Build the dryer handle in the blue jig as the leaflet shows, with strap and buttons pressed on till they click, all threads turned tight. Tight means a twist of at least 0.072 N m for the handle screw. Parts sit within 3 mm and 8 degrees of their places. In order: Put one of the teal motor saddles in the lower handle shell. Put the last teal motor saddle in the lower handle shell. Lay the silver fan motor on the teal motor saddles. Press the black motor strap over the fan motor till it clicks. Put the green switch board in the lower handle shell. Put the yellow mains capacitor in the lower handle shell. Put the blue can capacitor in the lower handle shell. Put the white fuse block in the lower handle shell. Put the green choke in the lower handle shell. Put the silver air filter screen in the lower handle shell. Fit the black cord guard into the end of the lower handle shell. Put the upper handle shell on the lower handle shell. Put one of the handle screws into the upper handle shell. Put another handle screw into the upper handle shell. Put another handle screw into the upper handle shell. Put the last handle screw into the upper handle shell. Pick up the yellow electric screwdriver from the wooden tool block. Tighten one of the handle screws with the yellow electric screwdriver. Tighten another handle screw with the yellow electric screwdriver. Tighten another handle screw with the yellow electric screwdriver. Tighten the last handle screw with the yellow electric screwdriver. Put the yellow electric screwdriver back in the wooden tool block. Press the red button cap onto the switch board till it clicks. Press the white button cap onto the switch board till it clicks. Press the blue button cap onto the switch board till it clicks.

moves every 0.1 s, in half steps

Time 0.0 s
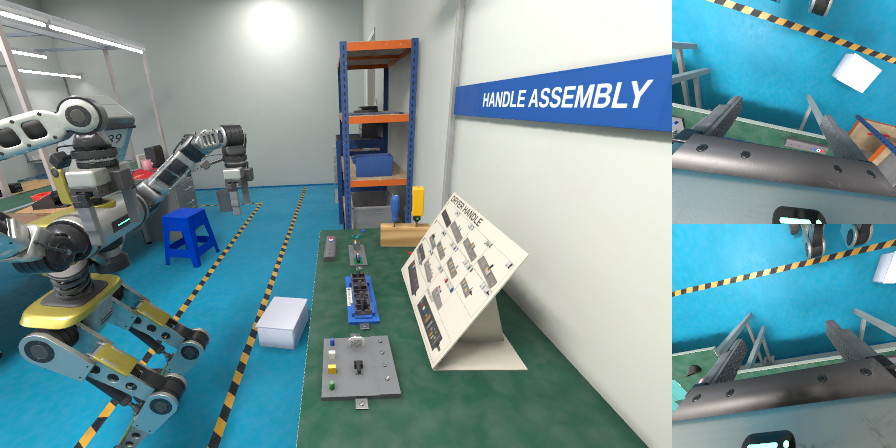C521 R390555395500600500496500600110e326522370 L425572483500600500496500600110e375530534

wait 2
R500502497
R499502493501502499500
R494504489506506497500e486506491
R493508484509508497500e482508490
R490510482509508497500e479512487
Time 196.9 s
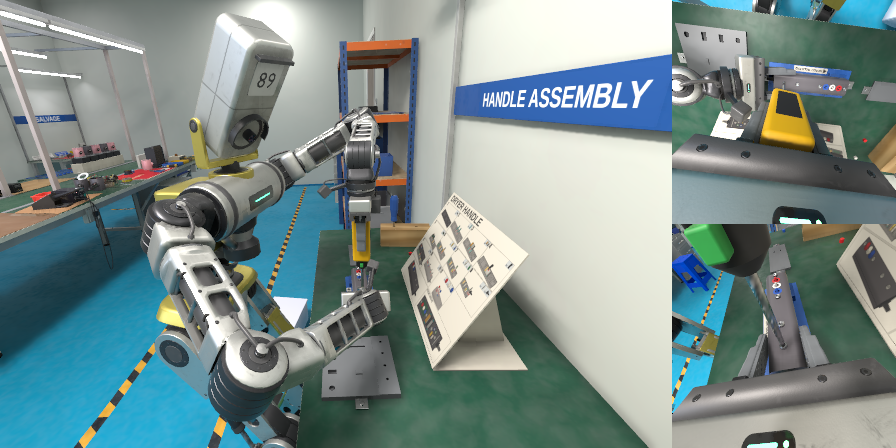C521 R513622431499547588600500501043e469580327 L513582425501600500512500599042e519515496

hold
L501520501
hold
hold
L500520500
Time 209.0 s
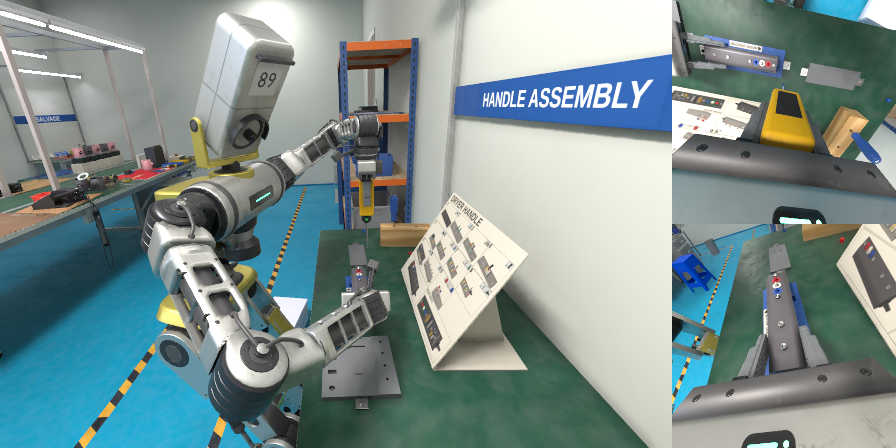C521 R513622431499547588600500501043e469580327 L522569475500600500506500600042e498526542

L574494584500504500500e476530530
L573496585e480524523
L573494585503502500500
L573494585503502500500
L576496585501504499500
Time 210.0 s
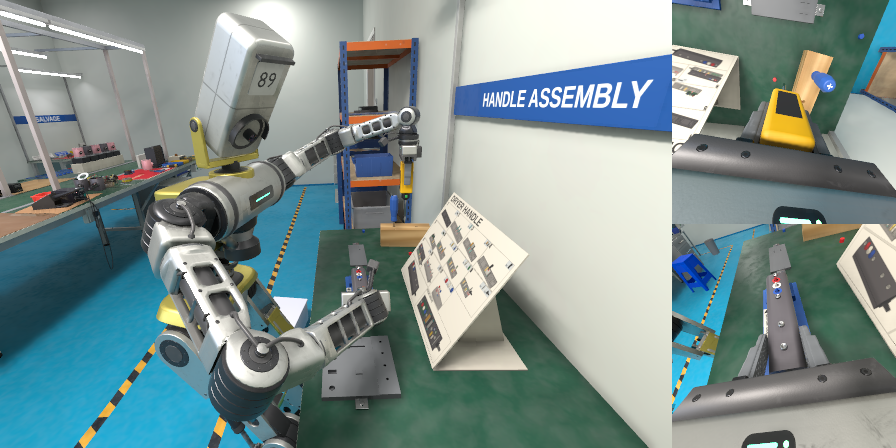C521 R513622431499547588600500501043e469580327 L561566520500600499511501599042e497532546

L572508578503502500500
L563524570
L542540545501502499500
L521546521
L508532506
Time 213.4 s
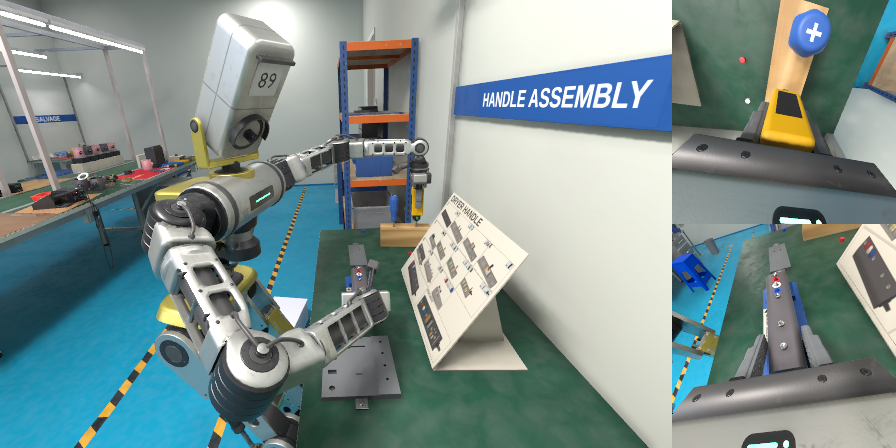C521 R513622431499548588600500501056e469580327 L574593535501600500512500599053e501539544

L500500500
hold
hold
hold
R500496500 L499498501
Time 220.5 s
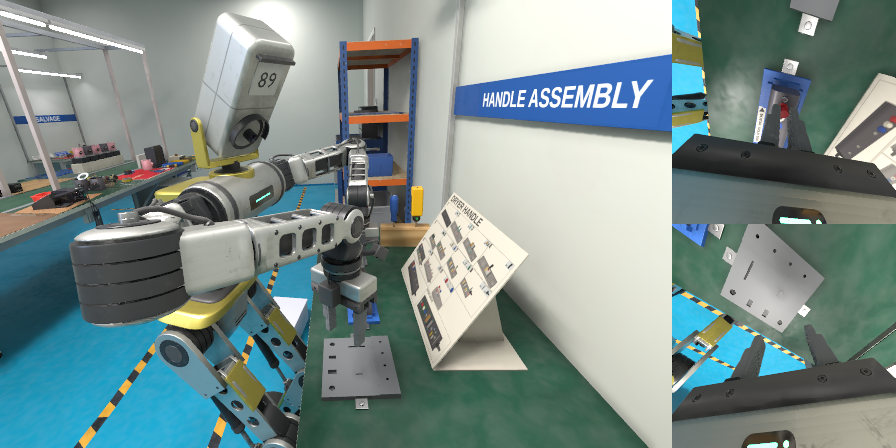C521 R500599367500600500575500434056e454533312 L513616461500600500600500501011e514540530

hold
hold
hold
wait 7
L501502501
L501504501
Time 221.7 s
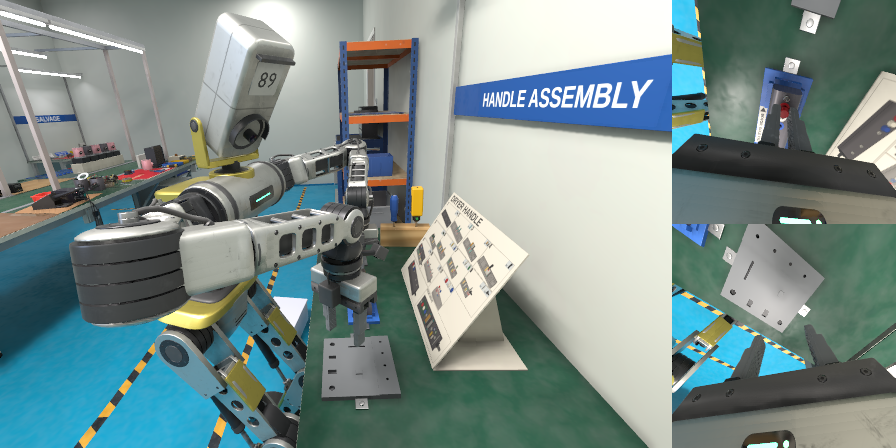C521 R500599367500600500575500434056e454533312 L513616460500600500600500501011e514540530

L500506500
L500508500
L500508500
hold
hold
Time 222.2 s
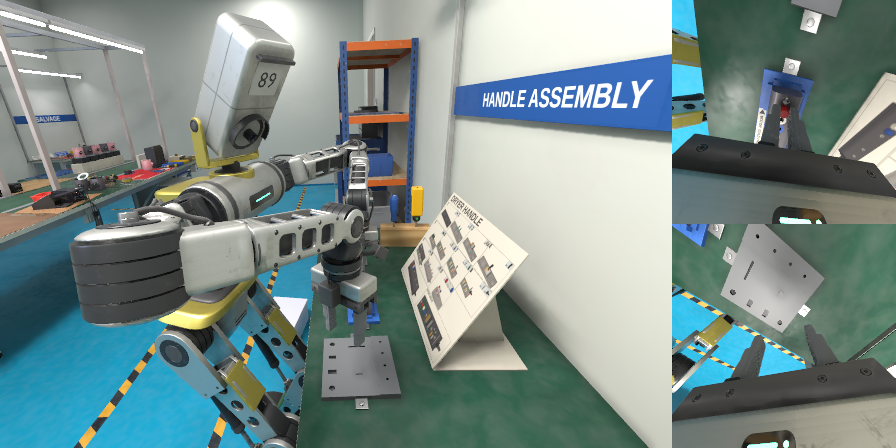C521 R500599367500600500575500434056e454533312 L513617460500600500600500501011e515541529

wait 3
L500502500
L500502500500500500510
L500502500500500500505
hold
hold
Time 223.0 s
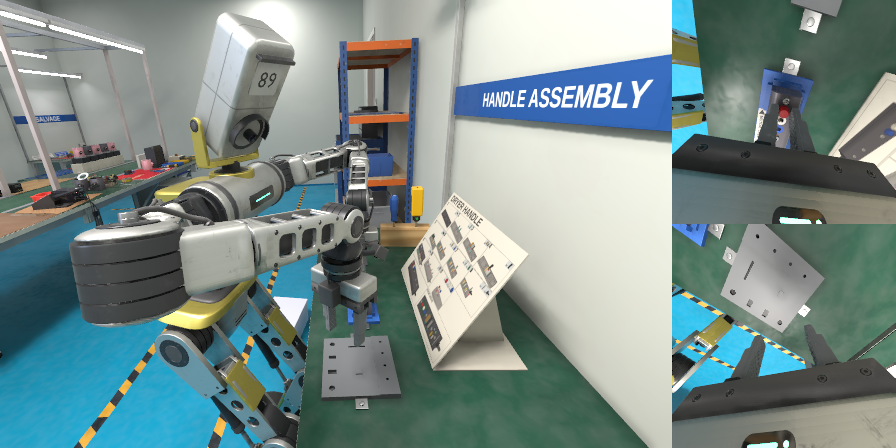C521 R500599367500600500575500434056e454533312 L513618460500600500600500501016e515541529

hold
L500492500
L500484500
L500486500
hold
hold
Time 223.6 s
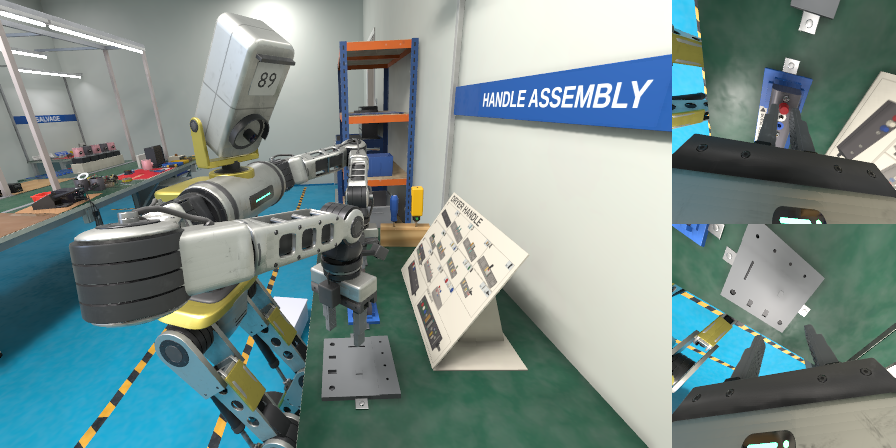C521 R500599367500600500575500434056e454533312 L513615460500600500600500501016e514540530

L500500500500500500483
hold
hold
hold
L500502500
L500508500
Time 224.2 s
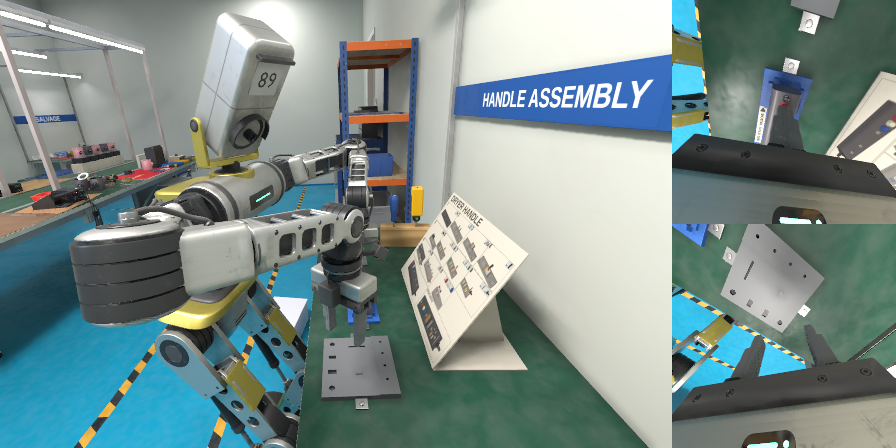C521 R500599367500600500575500434056e454533312 L513615460500600500600500501000e514540530

L500516500
L499522499
L500528500
L499528501
hold
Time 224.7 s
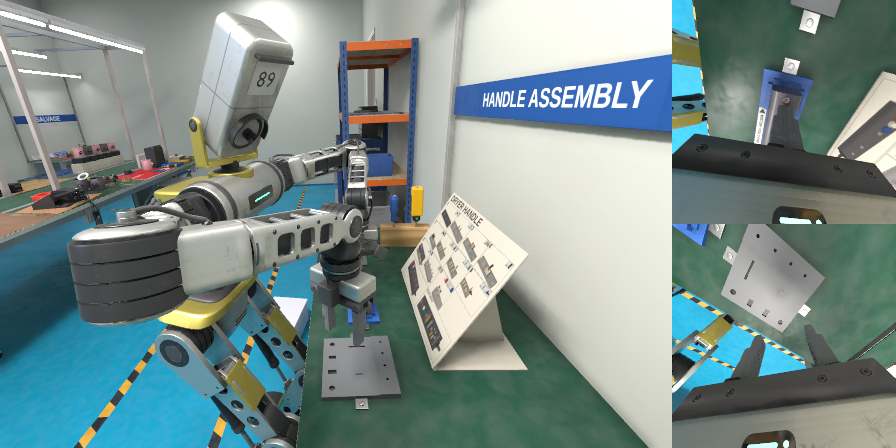C521 R500599367500600500575500434056e454533312 L513617460501600500600499501000e515541529

hold
hold
L500510500
L501494501500498503500
L508478511499488501500
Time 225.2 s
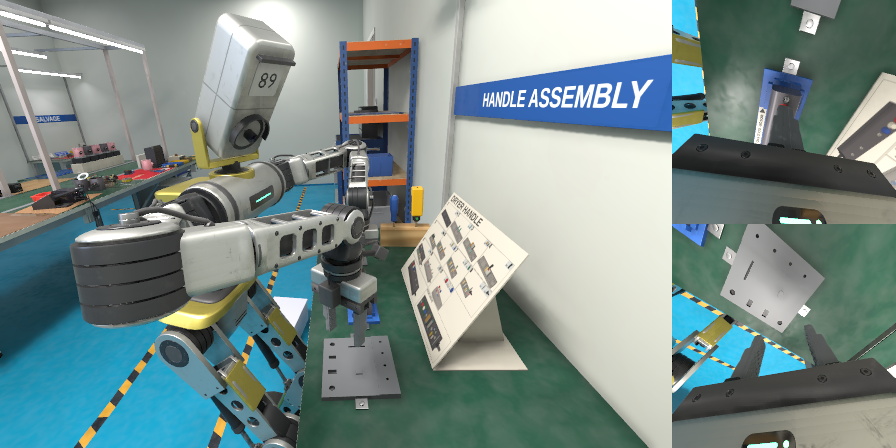C521 R500600367500600500575500434056e454533312 L513616461500600500600500502000e515541530

L515468524499474499500
L527480544500452500500e464492544
L539498560500436500500e456502549
L543506567500428500500
L545506568500428500527
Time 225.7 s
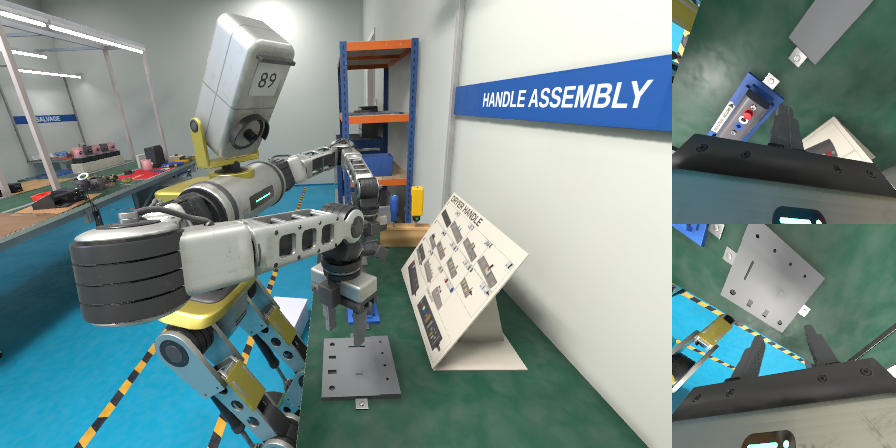C521 R500599367500600500575500434056e454533312 L522613475500600499586500552000e504541541

L549506567500428500500
L553508565500426500500
L562508563500426500500
L572508561503428500500
L583510556503432500500e509498494
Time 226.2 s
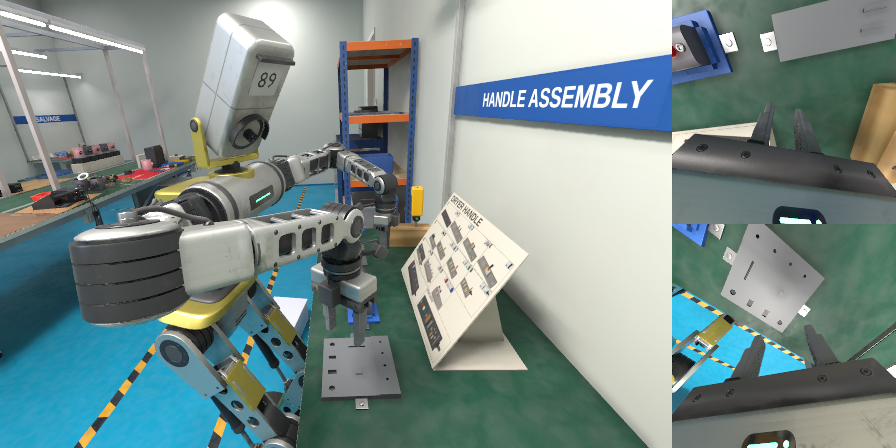C521 R500599367500600500575500434056e454533312 L539615492500600500534500594027e496545548

L593512549500436500500e521494485
L602514540500444500500e533490473
L604514532501450499500
L610510526501454499500
L607512526501456499500
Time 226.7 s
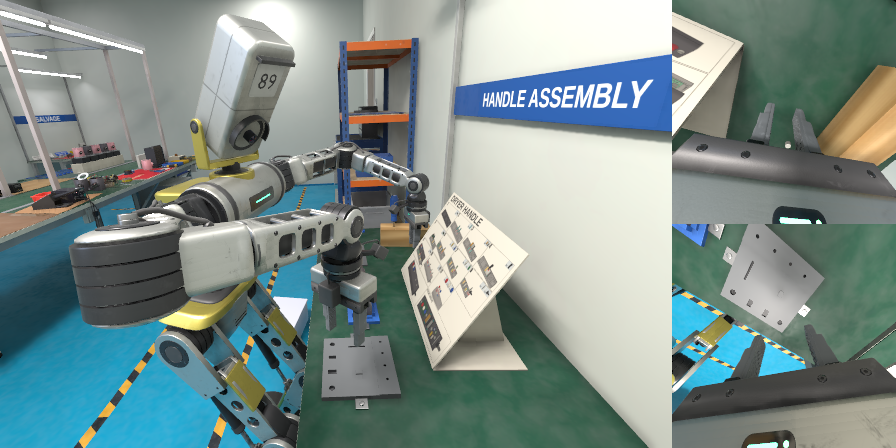C521 R500599367500600500575500434056e454534312 L567618501499600500484500599027e506544540

L599514529500458497500
L588514532500460497500
L575516536500464500500
L562520537500468500500
L541530527501478499500
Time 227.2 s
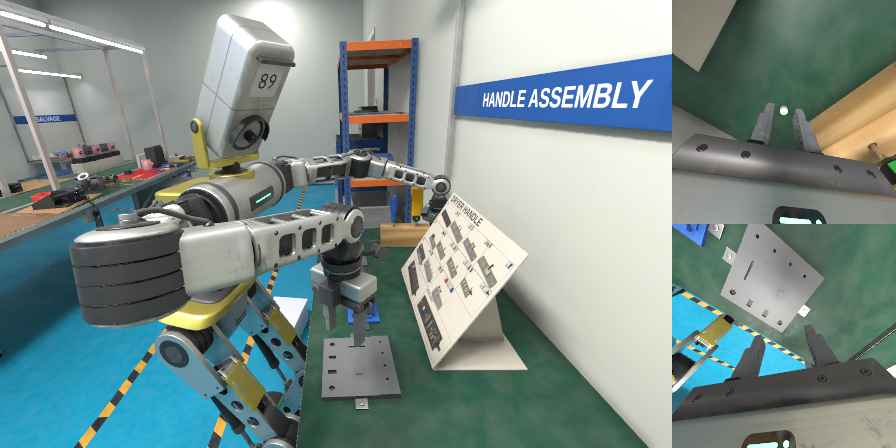C521 R500599367500600500575500434056e454533312 L587623510499600500452500588027e518549525

L520534514501488499500
L507524504
hold
L501500499
hold
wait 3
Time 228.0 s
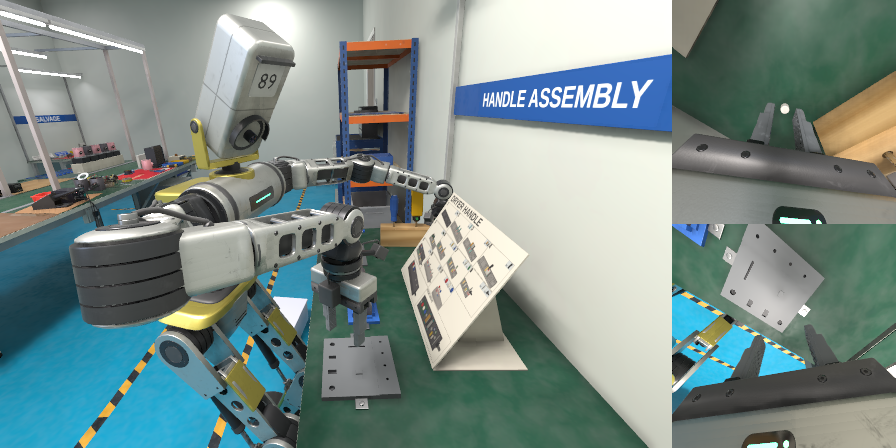C521 R500599367500600500575500434056e454534312 L589627511500600500449500586027e520552522

hold
L500510503
L499520504
L500522503
L500516500
hold
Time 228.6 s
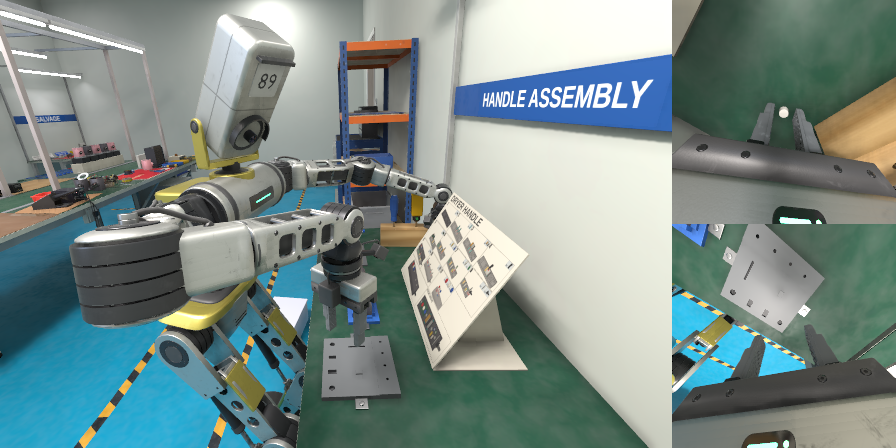C521 R500599367500600500575500434056e454534312 L589630512500600500449500586027e520555521

hold
hold
L501500501500500500480
hold
hold
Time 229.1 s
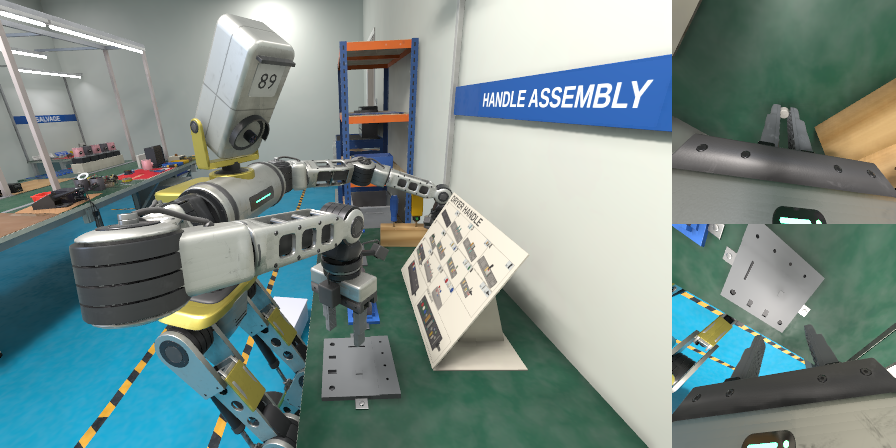C521 R500599367500600500575500434056e454533312 L589631512500600500449500586011e520555521

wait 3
L497476500e499480507
L493454496e490464518
L476448481
L452460466500502500500
L431470461500510500500
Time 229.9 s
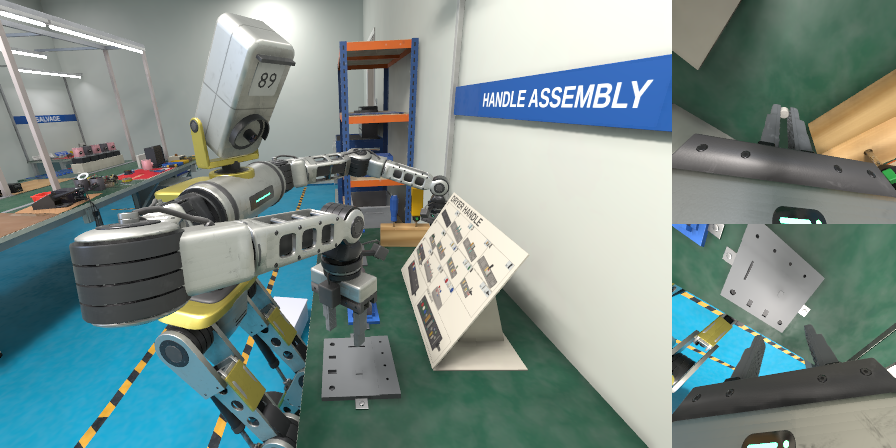C521 R500599367500600500575500434056e454533312 L583621508501600500450500587011e516547528

L413480466499520501500
L400484475499532501500
L391484484499542501500e439490563
L387484485500548503500e436490558
L388486481501552501500
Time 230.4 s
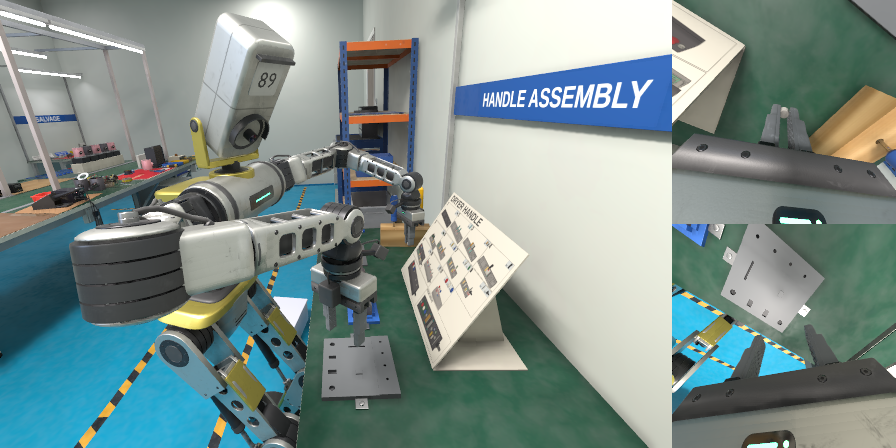C521 R500599367500600500575500434056e454533312 L557616502501600500478500598011e501543545

L393486471501560501500
L400486458500568503500
L413488446500574503500
L425492439499576501500
L438494432500576500500
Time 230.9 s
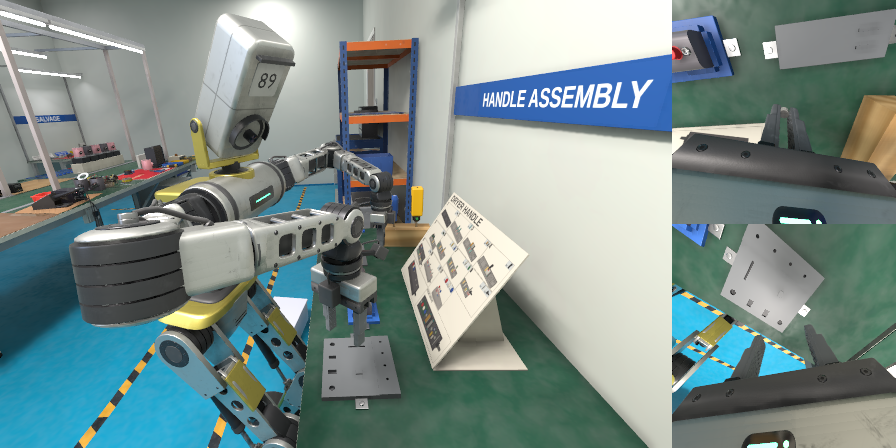C521 R500599367500600500575500434056e454533312 L532613490500600500539500592011e494544550

L448494428500574500500e540482469
L455494423501574501500e551476461
L461496423500574503500e557478449
L462498422499574501500
L464496423499574501500
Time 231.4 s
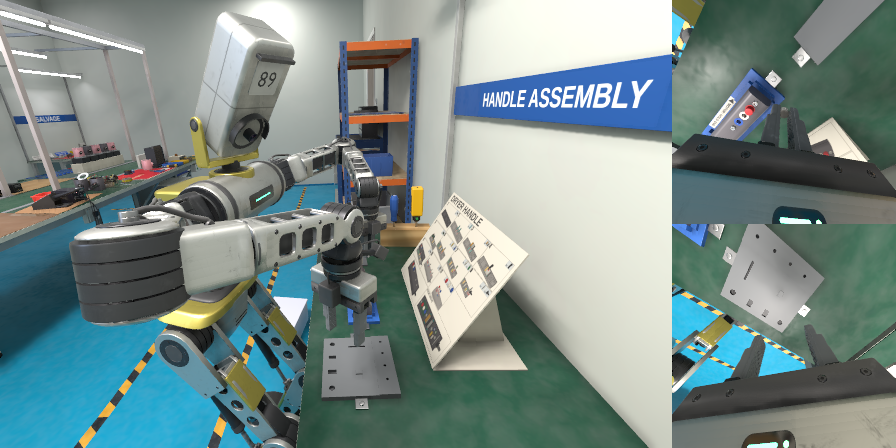C521 R500599367500600500575500434056e454533312 L520612470500600500589500545011e507539539

L464498429500568500500
L468504439500558500500
L480518457497538500500
L490530479499520501500e517506477
L496522493500508500500
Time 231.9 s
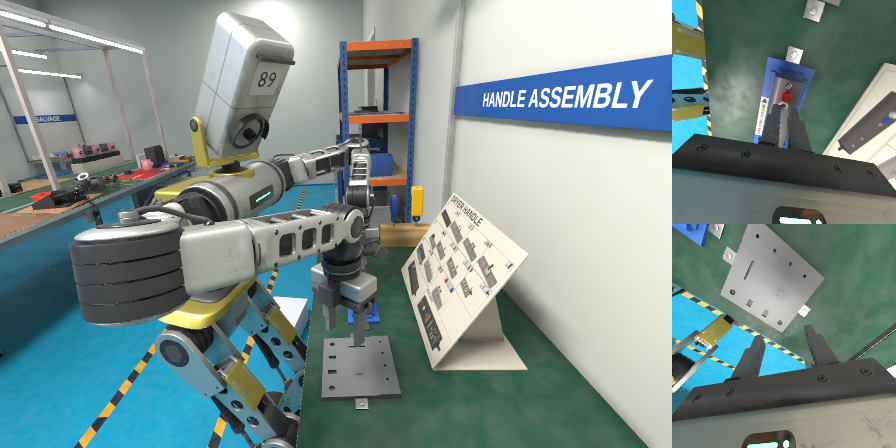C521 R500599367500600500575500434056e454533312 L513615456500600500600500502011e517539525

hold
L500500500
hold
hold
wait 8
L501504501
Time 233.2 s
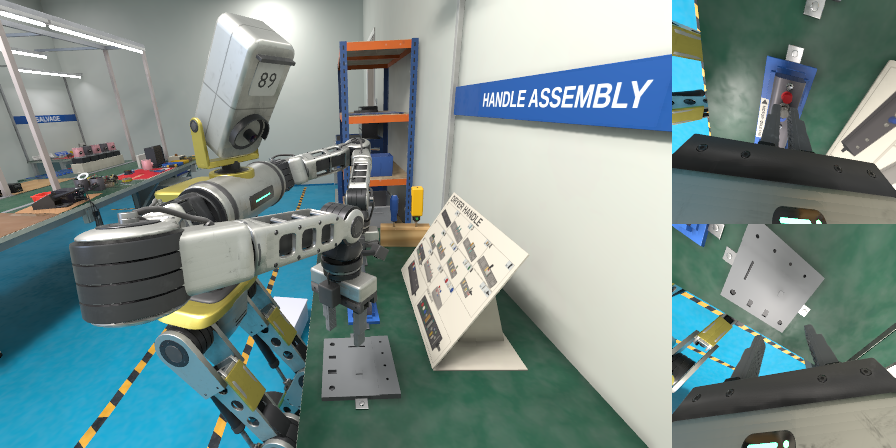C521 R500599367500600500575500434056e454533312 L512616456500600500600500501011e518539524

L501506501
L499508501
L500508500
hold
hold
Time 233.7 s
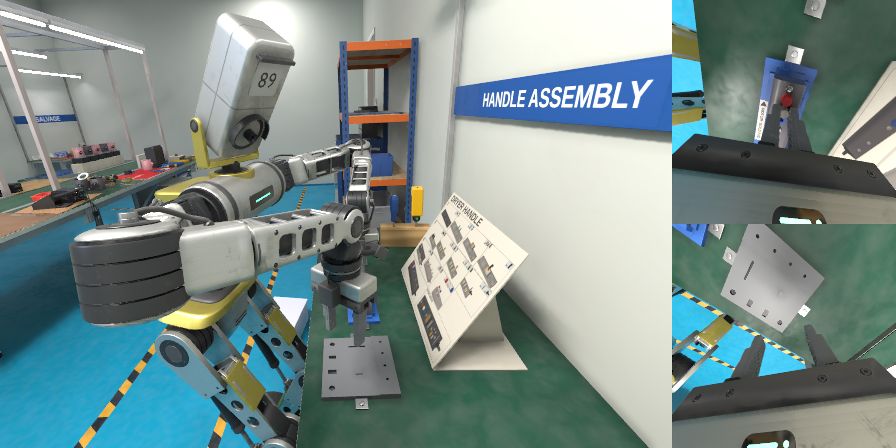C521 R500599367500600500575500434056e454533312 L513618456500600500600500501011e518540524

hold
hold
L499502499
L500502500500500500510
L500502500500500500506
hold
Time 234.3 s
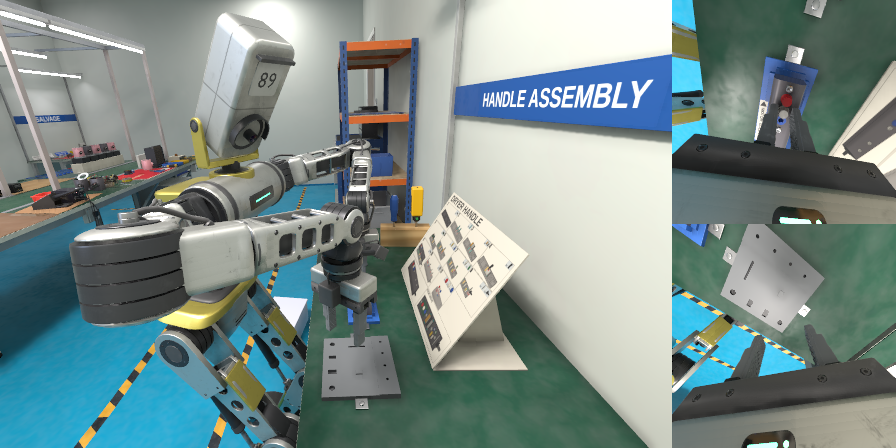C521 R500599367500600500575500434056e454533312 L513618456500600500600500501017e518540524

hold
L500498500
L499490501
L499482501
hold
L500496500
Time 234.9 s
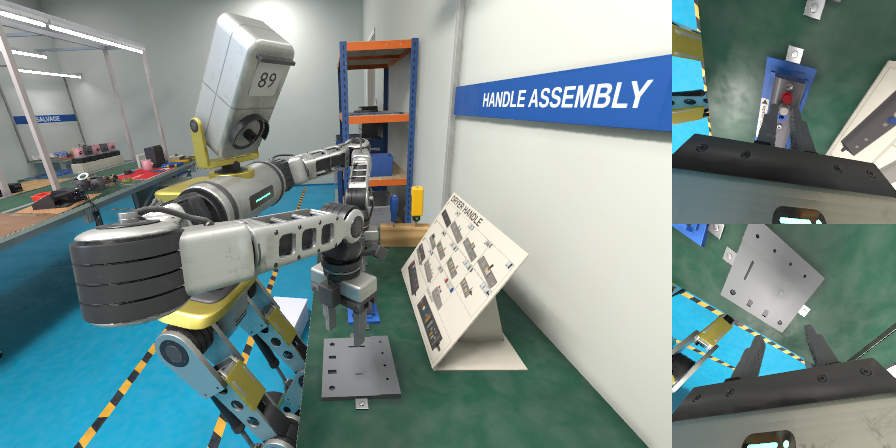C521 R500599367500600500575500434056e454533312 L512615456500600500600500501017e517539525

hold
L500500500500500500482
hold
hold
hold
L500504500
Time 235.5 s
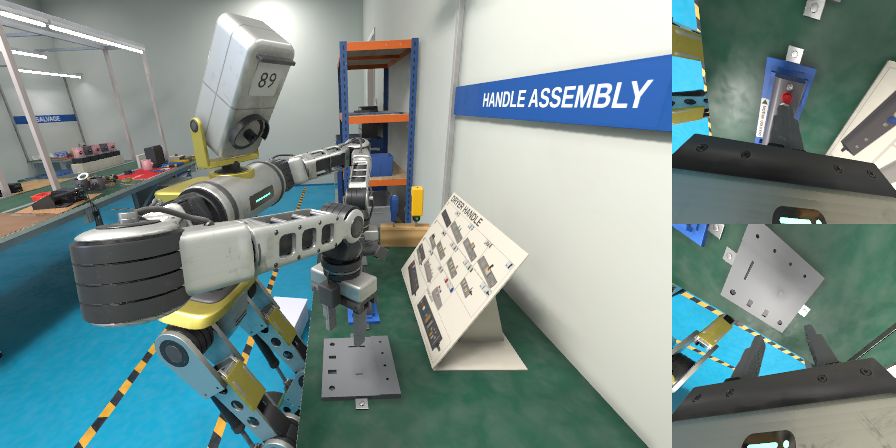C521 R500599367500600500575500434056e454533312 L512615456500600500600500501000e517539525

L500512500
L500520500
L500524500
L500528500
hold
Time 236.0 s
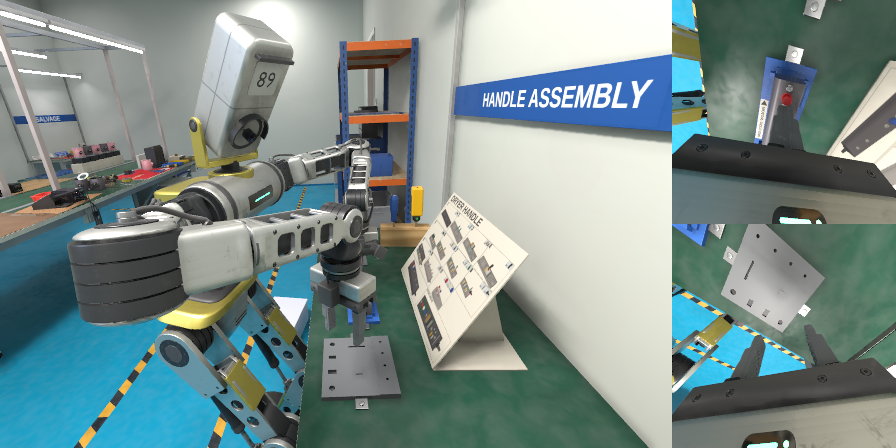C521 R500599367500600500575500434056e454533312 L512617456501600500600499501000e518540525

L500526500
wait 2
L500504500
L500484503499500501527
L501480513
L501486527
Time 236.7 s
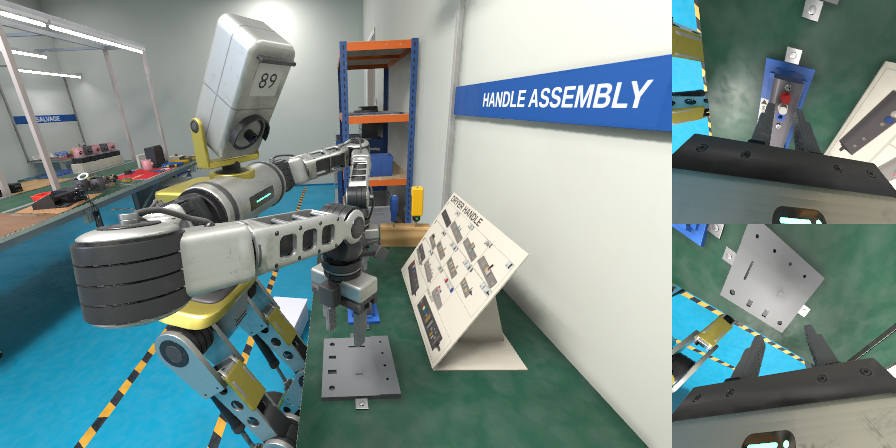C521 R500599367500600500575500434056e454533312 L513614457500600500600500501027e516539527

L505496545e467498546
L508500565e450502563
L508500585
L509500600
L512500609
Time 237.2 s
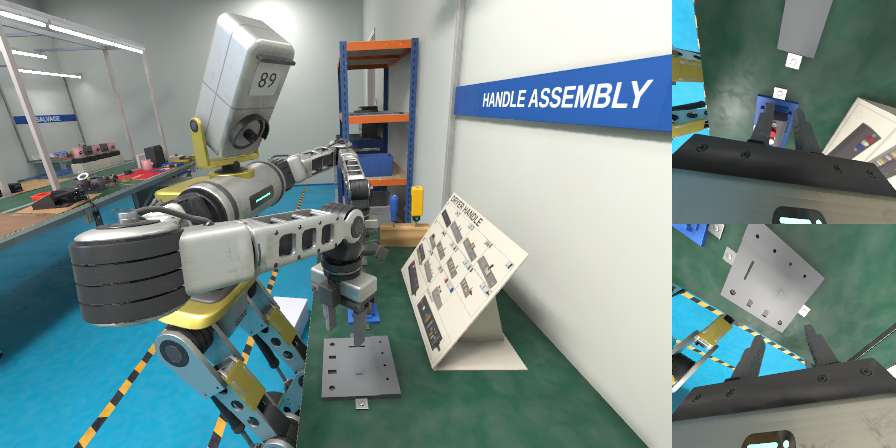C521 R500599367500600500575500434056e454533312 L515614476500600499600500501027e500542546

L512502609
L512502609
L512500609
L514500610
L514500610e412536516
